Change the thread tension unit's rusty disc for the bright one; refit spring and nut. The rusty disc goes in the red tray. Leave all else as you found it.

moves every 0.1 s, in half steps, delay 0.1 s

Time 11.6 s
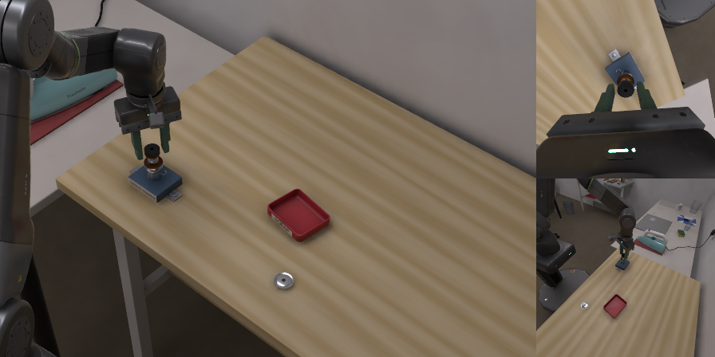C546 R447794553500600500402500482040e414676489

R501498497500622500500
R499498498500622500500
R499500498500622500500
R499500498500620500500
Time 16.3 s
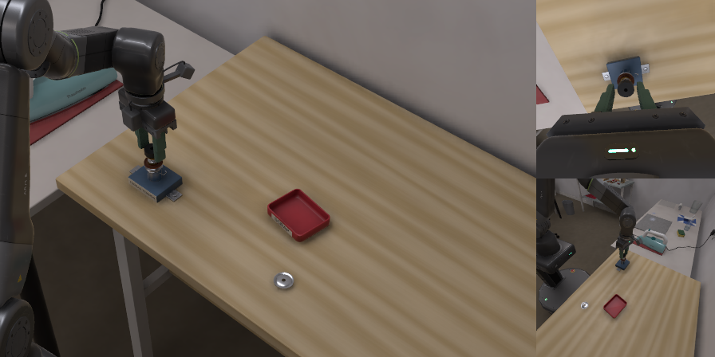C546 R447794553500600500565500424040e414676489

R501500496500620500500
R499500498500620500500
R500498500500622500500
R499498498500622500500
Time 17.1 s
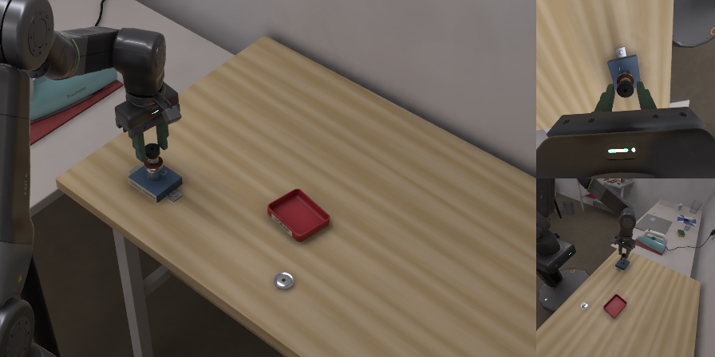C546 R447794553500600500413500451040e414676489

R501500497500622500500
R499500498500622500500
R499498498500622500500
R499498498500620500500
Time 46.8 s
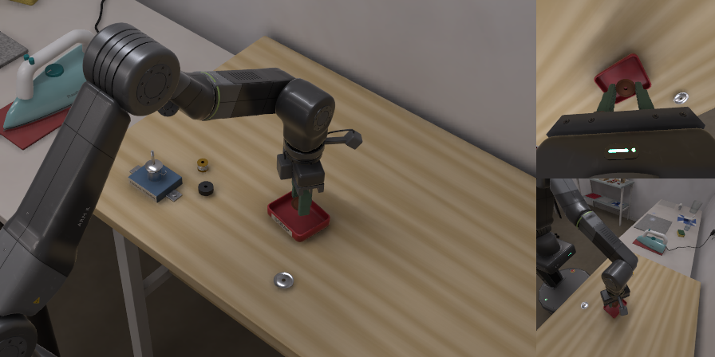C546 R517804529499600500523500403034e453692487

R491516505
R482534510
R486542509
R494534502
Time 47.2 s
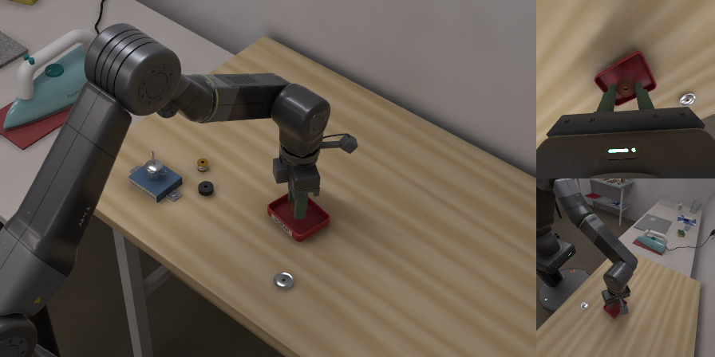C546 R514810531499600499523500403034e454694490

R497524499
R497514499501500497510
R498504501501500497508
R499500498500500500500
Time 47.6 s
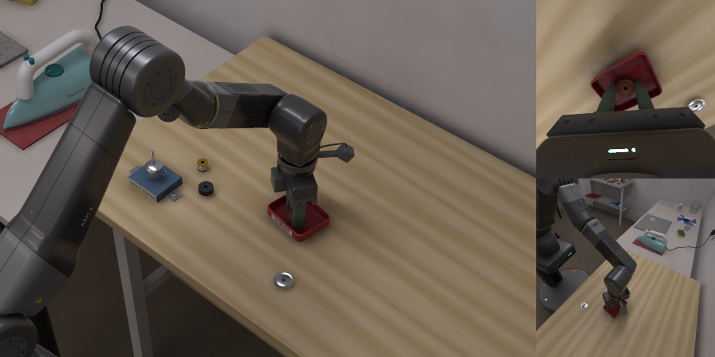C546 R514813531500600500523500403034e455695491

R499498498
hold
hold
hold
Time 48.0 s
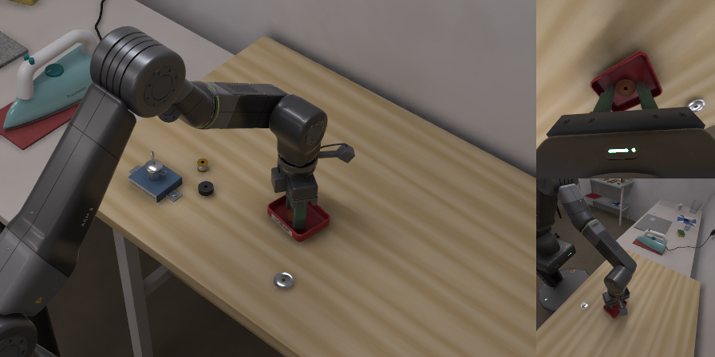C546 R514813531500600500523500403042e455696491

hold
R498476501
R499454496500500500510
R495442472500504500500
R490446444500506500500
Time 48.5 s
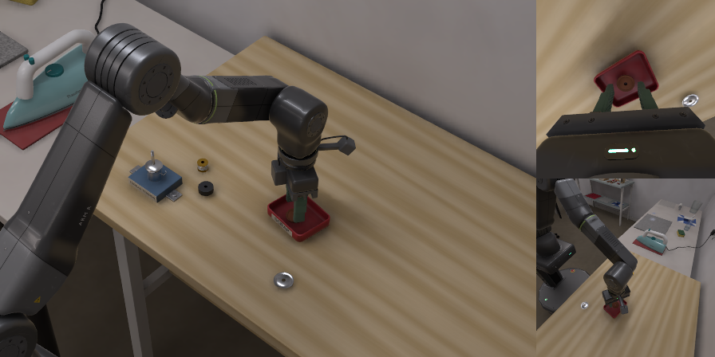C546 R514806529500600500522500402051e453691488

R486462423500510500500
R484482411500510500500
R483496402500512500500
R485500402500512500500
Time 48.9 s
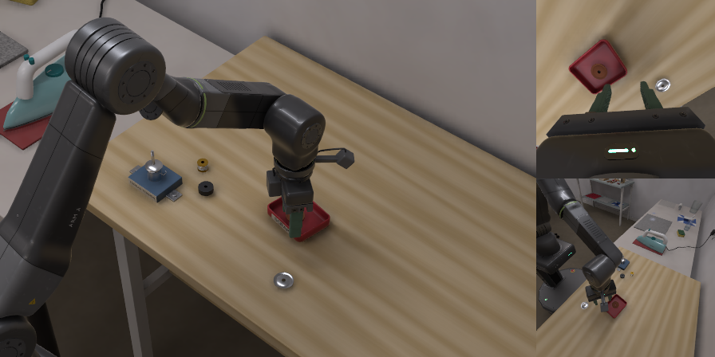C546 R511801511500600500515500401052e449682476

R484508404500512500500
R484516413498510501500
R489526440498506501500
R495530470
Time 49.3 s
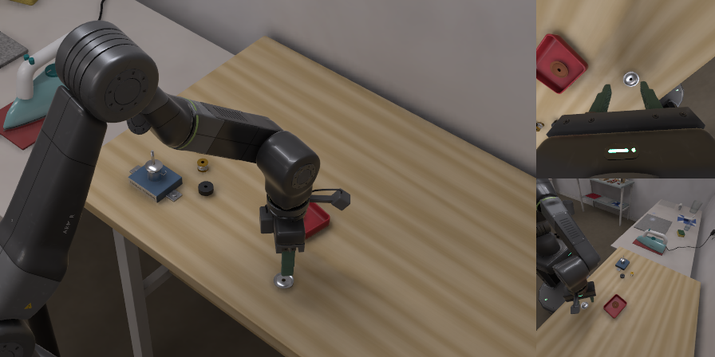C546 R509804493500600500507500400052e450679469

R496524489
R497512497
hold
R498500501
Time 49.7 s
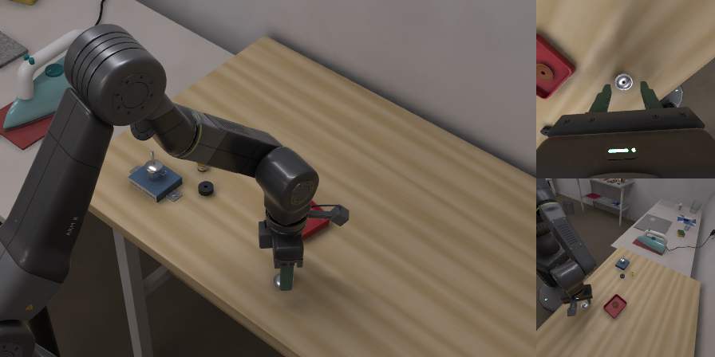C546 R508808492499600500507500400052e451680470

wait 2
R497512503
R497524505
R497526505
R499520503
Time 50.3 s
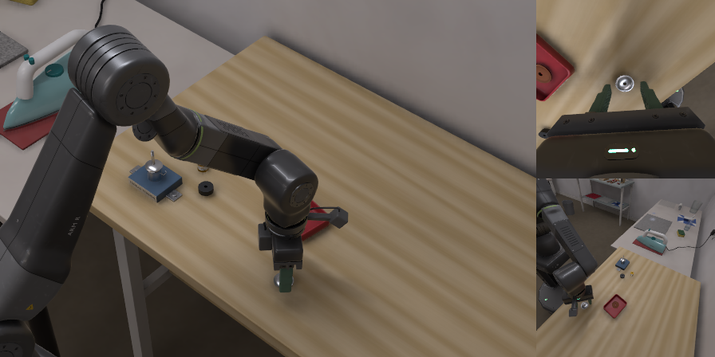C546 R508812493499600500507500400052e453682472

R497514499
R497508499
hold
hold
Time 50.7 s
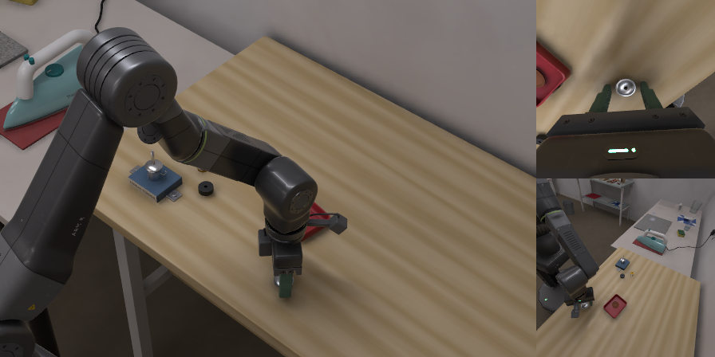C546 R508814493499600500507500400052e454683473

R497498499499502498460
R497498499499502498460
R498498501500500500460
R500498500500500500460
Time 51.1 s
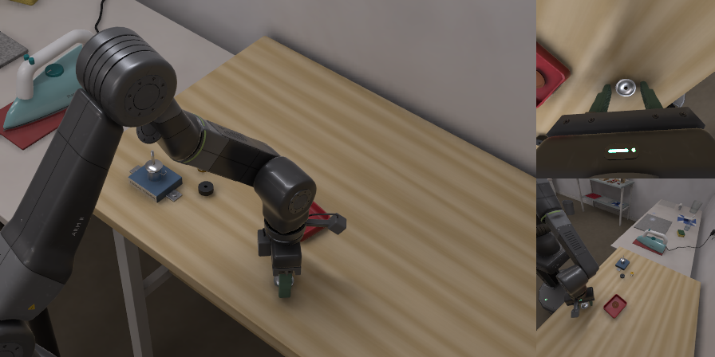C546 R508814493500600499507500400035e454683473

R499498498500500500490
R497498499502500499490
R497498499502500499490
R497500499500500500500
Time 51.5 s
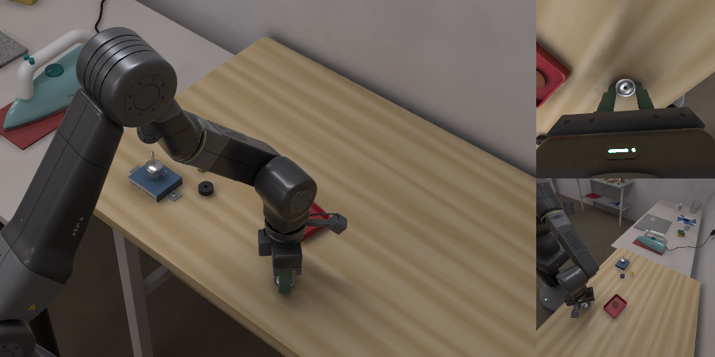C546 R508814493500600500507500400035e454683473

hold
hold
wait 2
R498476501
R495450504500498500500
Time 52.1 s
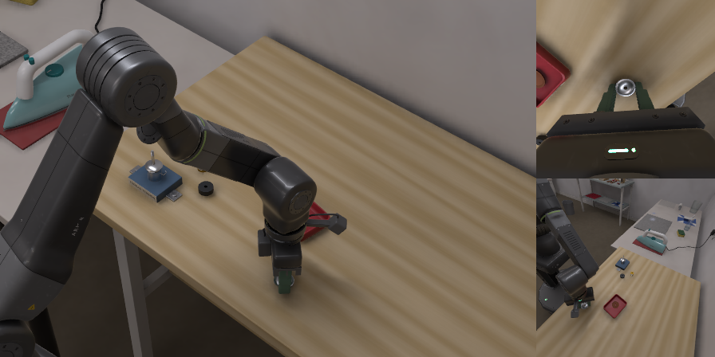C546 R508814493500600500507500400035e453682472

R480432517500492500500
R462430533500484500500
R445446551500476500500
R432464564500472500500
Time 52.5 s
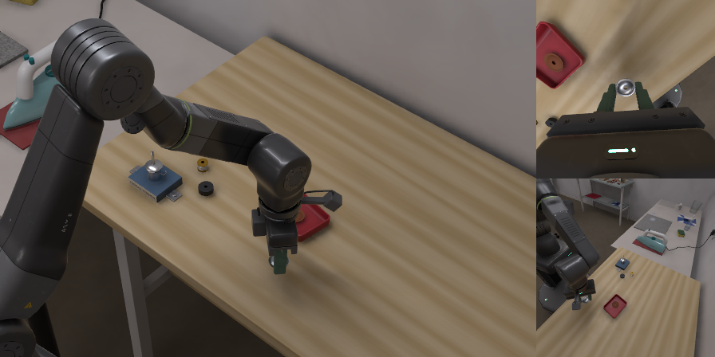C546 R503801498500600500515500401035e443676470

R426476570500470500500
R424478571500468500500
R424480571501468502500
R425480568503468501500
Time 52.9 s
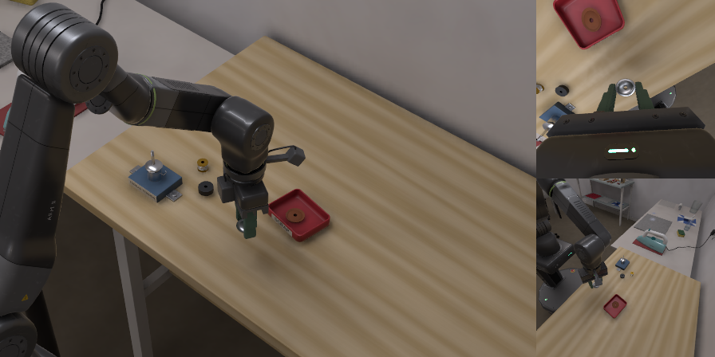C546 R488796513500600499537499407035e432673474

R425480568503468501500
R425480568500468500500
R426480570500468500500
R426480570501470502500
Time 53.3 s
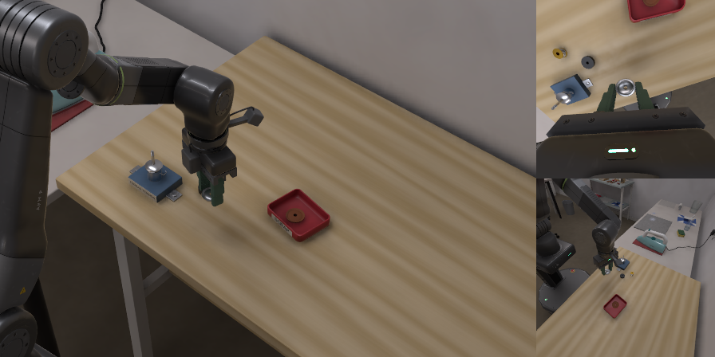C546 R472792528500600499558499419035e424672478

R426480570501470502500
R426480570500468500500
R427482568502468499500
R430486564503470501500
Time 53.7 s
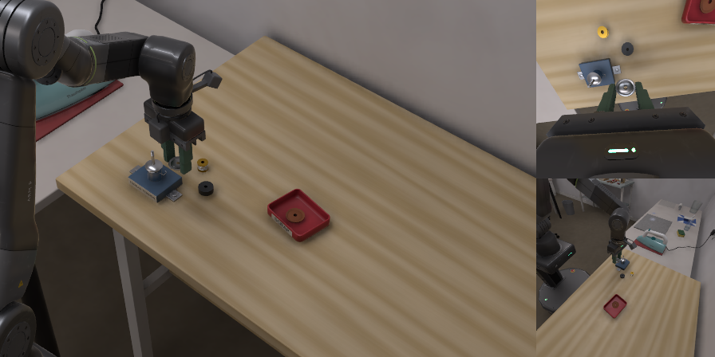C546 R454787545501600499577499436035e416673482

R448502548501478502500
R469520529501486502500
R487522511
R496512501
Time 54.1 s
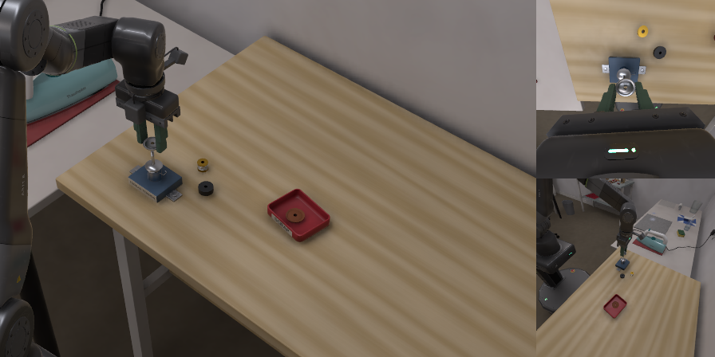C546 R447789553500600500584500446035e413675487

R499504496
hold
hold
hold
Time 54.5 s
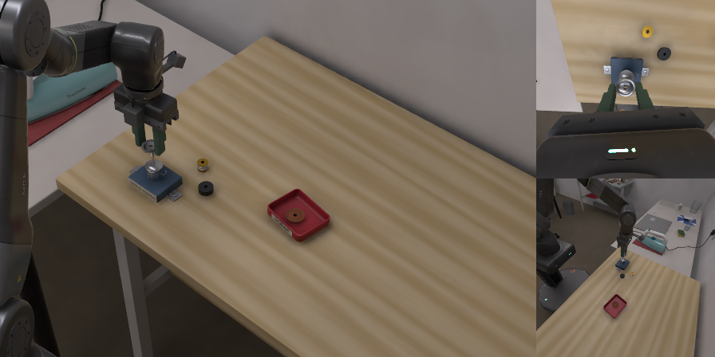C546 R446791553500600500584500446035e413675487

hold
hold
R503498497
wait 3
R499504498
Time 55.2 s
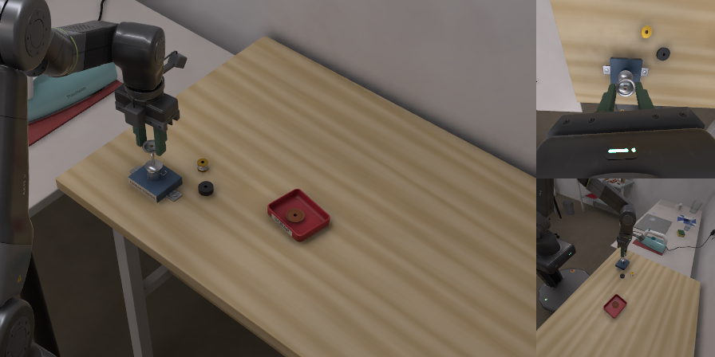C546 R447791553500600500584500446035e413675487

R499508498
R499510498
R499508498
R499508498
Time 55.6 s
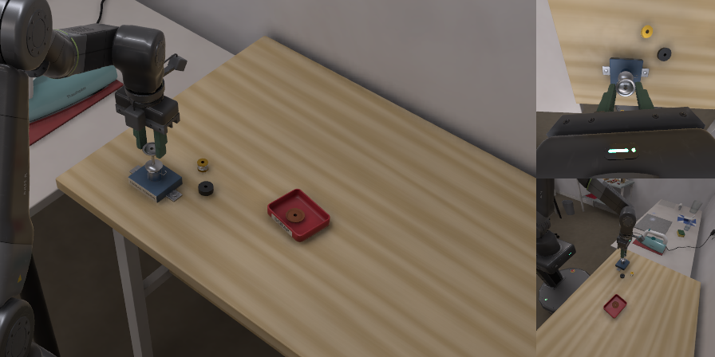C546 R447793553500600500584500446035e414676488

R500510500500502500500
R500510500500514500500
R500508500500530500500
R499504498500536500500
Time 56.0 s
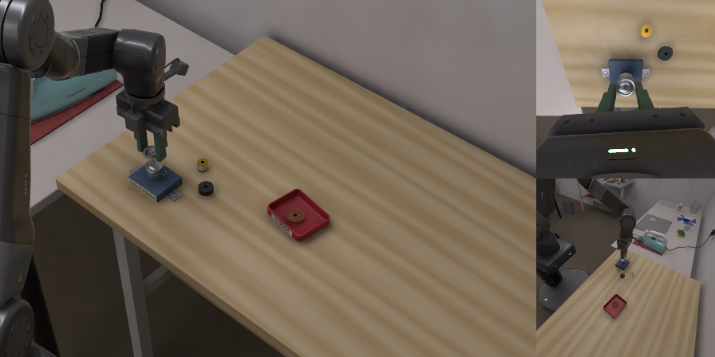C546 R447795553500600500578500437035e414677490

R499502498500538500500
R497502497500538500500
R499502496500538500500
R499502496500538500500
